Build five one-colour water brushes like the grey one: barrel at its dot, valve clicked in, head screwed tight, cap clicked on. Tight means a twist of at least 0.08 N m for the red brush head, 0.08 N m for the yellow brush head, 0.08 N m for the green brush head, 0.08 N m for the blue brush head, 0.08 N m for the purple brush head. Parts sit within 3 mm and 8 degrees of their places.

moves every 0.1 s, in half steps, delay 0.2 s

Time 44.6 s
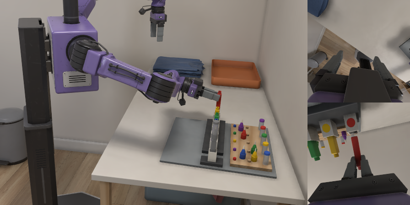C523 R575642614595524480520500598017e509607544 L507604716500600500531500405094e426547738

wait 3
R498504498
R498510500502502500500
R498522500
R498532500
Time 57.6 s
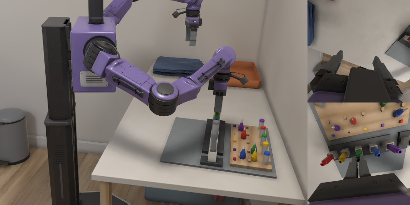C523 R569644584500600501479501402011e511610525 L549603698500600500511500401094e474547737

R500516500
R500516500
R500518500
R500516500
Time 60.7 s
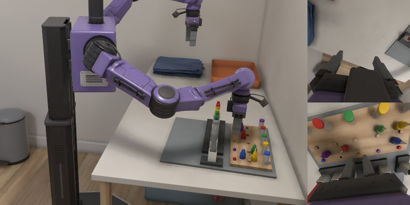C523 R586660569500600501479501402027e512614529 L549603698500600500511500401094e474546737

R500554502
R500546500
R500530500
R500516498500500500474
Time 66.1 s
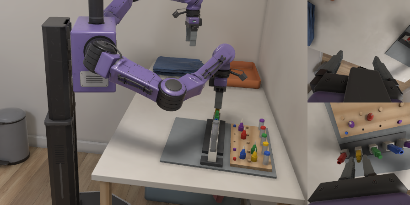C523 R572646599501600500479500402027e518610537 L549604698500600500511500401094e474547737

R536478507500510502500
R556488512500512502500
R573518518500516500500
R581550518500516500500
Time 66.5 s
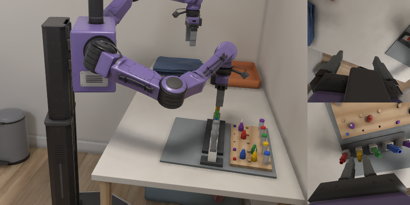C523 R574643599500600500476500403027e519608539 L549603698500600500511500401094e474547737

R577578516500516500500e510526576
R564586514500514498500
R544576511500512498500
R526556507
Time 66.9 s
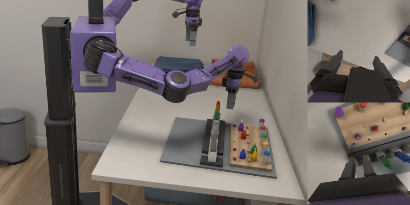C523 R587649602499600500467500406027e523608550 L549603698500600500511500401094e474547737

R512530502
R504514500
hold
hold
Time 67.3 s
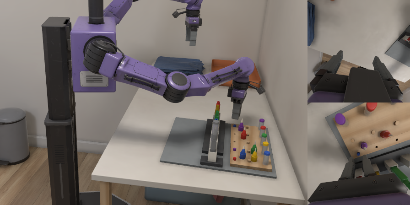C523 R593660603499600500462500407027e523612558 L549603698500600500511500401094e474547737

hold
R500500500
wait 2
R500522502
R500540504
R500552504
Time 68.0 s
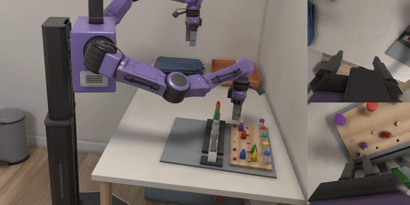C523 R593661603500600500462500407027e523612558 L549603698500600500511500401094e474547737

R500546502
R500530498
R500516500
hold
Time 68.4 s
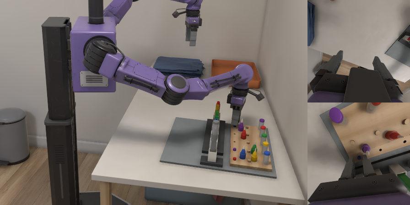C523 R593668604499600500462500407027e522615560 L549604698500600500511500401094e474547737

hold
hold
R498500500500500500474
hold
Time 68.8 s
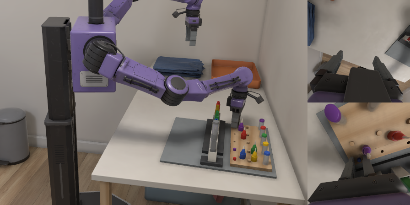C523 R593670604500600500462500407027e522616560 L549603698500600500511500401094e474547737

hold
R500500500
R500498500
R500482500
R500466498
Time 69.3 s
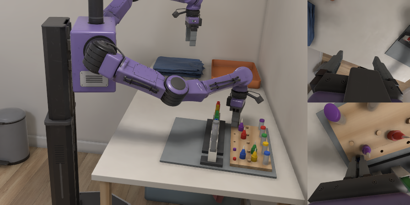C523 R593670604500600500462500407011e522616560 L549603698500600500511500401094e474547737

R494454492
R487454482
R471442463
R456430445
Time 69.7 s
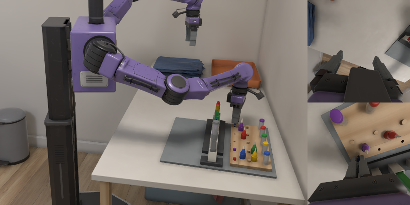C523 R593665603500600500462500407011e522614559 L549604698500600500511500401094e474547737

R442422426e477488395
R431424414e469488391
R425432406
R421438402
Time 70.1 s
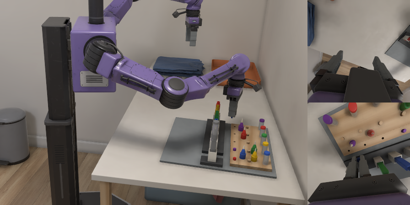C523 R585653594501600500462500407011e520612545 L549604698500600500511500401094e474547737

R423452404e443472392
R427468408e439472402
R442486428e446480424
R458498449e458486447
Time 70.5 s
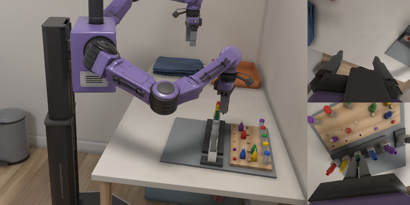C523 R572642577501600500462500407011e512609526 L549603698500600500511500401094e474547737

R477504473e477486471
Re488490484
R498502498500500500500
hold
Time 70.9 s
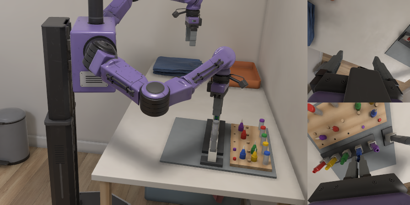C523 R565642569500600500462500407011e504606514 L549603698500600500511500401094e474547737

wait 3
R502502500
R502504498
R502508498
R500512498
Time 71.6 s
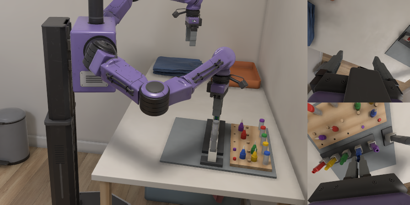C523 R565642569500600500462500407011e504606514 L549604698500600500511500401094e474547737

R500512500
R500510500
hold
hold
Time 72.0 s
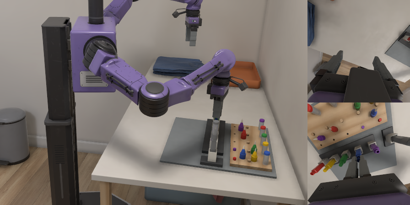C523 R565644568500600500462500408011e503606514 L549603698500600500511500401094e474547737

hold
R500504500
R500508500
R500512500
R500514500
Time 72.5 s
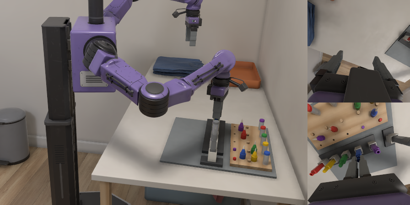C523 R565645568500600500462500408011e503607514 L549603698500600500511500401094e474547737

R500516500
R500518500
hold
hold
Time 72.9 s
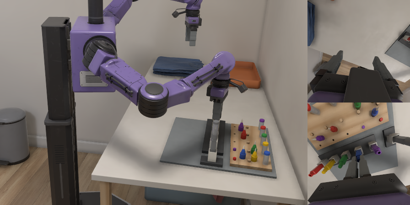C523 R565646569500600500462500407011e503607514 L549603698500600500511500401094e474547737

hold
R500508498500500500500
R500502500500500500515
R500500500
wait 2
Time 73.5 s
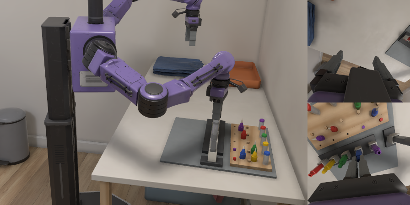C523 R565646568501600500462501407021e503607514 L549604698500600500511500401094e474547737

R498494500
R504484496500498500500
R514474488500496500500
R531470471500492500503
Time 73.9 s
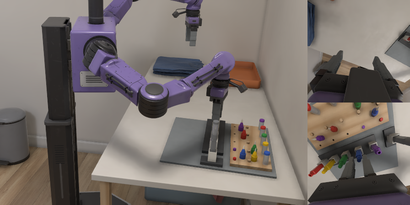C523 R565646569501600500462500407026e503607514 L549603698500600500511500401094e474547737

R547476455500488500500
R562508440500484500500
R568544434500482500500
R562580440500484500500
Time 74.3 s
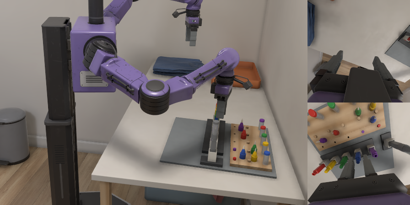C523 R570641565500600500466501406029e504604514 L549603698500600500511500401094e474547737

R549596453500486500500
R529588471500490500500
R516566484500492498500
R506536496
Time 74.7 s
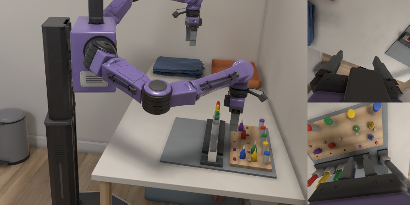C523 R581654553499600501476501403029e506607517 L549604698500600500511500401094e474547737

hold
hold
R500500500
hold
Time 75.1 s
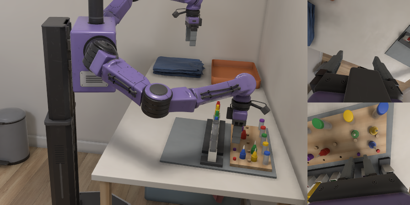C523 R582660552500600501479501402029e506609518 L549603698500600500511500401094e474547737

hold
R500500500
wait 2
R500522502
R500542502498500502500e500524512
R500554502
R500546500
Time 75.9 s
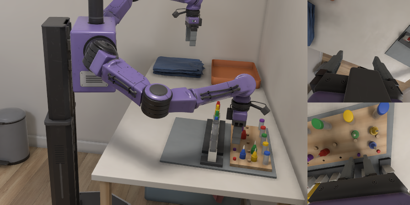C523 R582663552500600501479501402029e506610518 L549603698500600500511500401094e474547737

R500530500
R500516500
hold
hold
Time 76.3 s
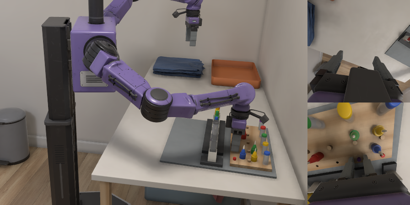C523 R582670552499600500479500402029e506613520 L549604698500600500511500401094e474547737

hold
R500500500500498500471
hold
hold
hold
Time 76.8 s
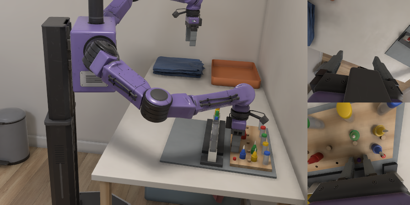C523 R582670552499600500479500402022e506613520 L549604698500600500511500401094e474547737

R500490500
R500474500
R498458500
R496454500
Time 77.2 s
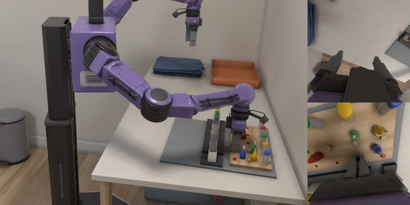C523 R583669552499600500479500402011e506613520 L549604698500600500511500401094e474547737

R488442500
R478426501
R462408501
R444404504
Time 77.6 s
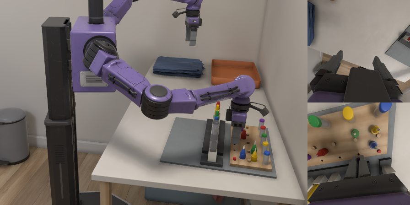C523 R581661552500600500479500402011e506610518 L549604698500600500511500401094e474547737

R428414504
R420432504
R426458504e459486463
R442484502e465498473
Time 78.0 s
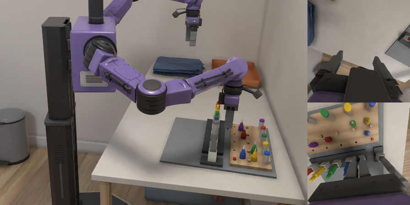C523 R572645553500600500479500402011e501603512 L549603698500600500511500401094e474547737

R464500501
R482506501
R494502502500500500500
hold
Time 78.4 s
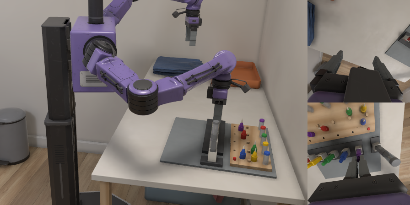C523 R562641553500600500479500402011e495602506 L549603698500600500511500401094e474547737

R500500500
hold
hold
hold
R500502500
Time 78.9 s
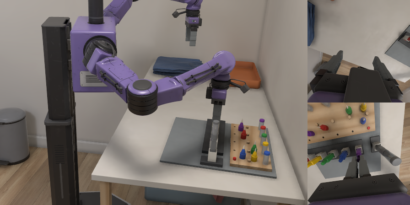C523 R562642553500600500479500402011e495602506 L549603698500600500511500401094e474547737

R500506500
R500510498502500500500
R500514498
R500512498
R500510500
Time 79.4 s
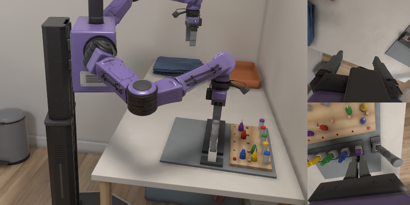C523 R562643553500600500479500402011e494602506 L549603698500600500511500401094e474547737

R500506500
hold
hold
hold
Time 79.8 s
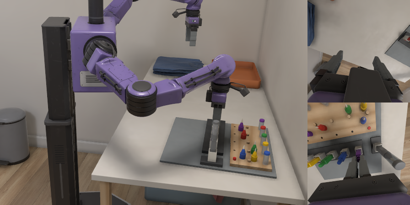C523 R562645553500600501479501402011e494603506 L549603698500600500511500401094e474547737

R500502500
R500506500
R500512500
R500516500
R500516500
R500518500
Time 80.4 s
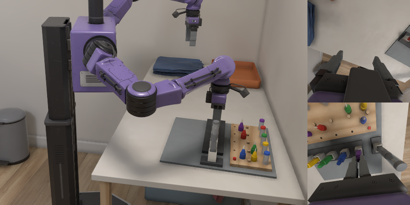C523 R562646553500600501479501402011e494603506 L549603698500600500511500401094e474547737

hold
hold
hold
R500508500
R500502500500500500516
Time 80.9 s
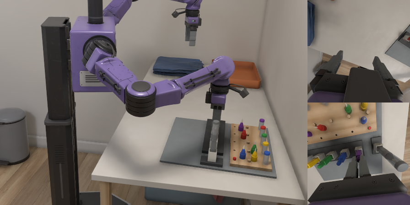C523 R562646553500600501479501402011e494603506 L549603698500600500511500401094e474547737

R500500500
hold
hold
R500494500
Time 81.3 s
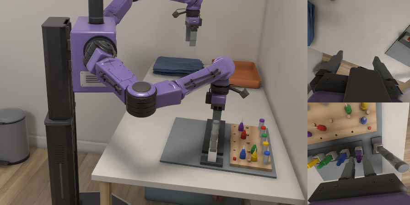C523 R562646553500600501479501402027e494603506 L549604698500600500511500401094e474547737

R504484494
R512472486
R529468467
R546476449500502502500
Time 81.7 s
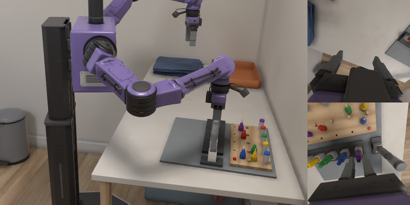C523 R563645553500600501479501402027e494603506 L549603698500600500511500401094e474547737

R560508432
R566546428
R558582436
R546596449e511538518
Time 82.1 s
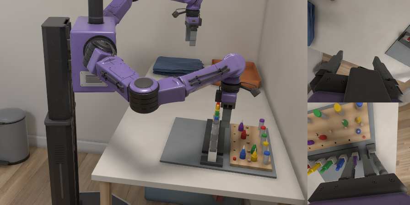C523 R570642544499600501478501402027e496600507 L549603698500600500511500401094e474547737

R529588467
R515566482
R508538492
hold
